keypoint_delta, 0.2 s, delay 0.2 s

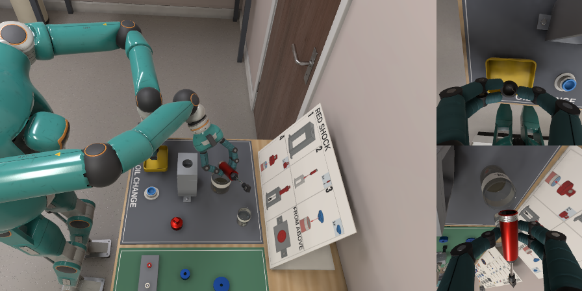R 82 831 572, 52 78 -35, 79 -29 54, 23, tips 0 -20 145, 12 20 146, -12 20 146. L -147 914 689, 0 100 1, 8 1 -100, 20, tips 0 20 129, 12 -17 131, -12 -18 131. Base. Camera 972, 6 78 62, 100 -7 0

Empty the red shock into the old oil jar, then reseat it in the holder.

R500500500511495508488503492t500523490i500478491m500479492 L500500500499500515501500485t500497499i500502499m500502499 B500500500
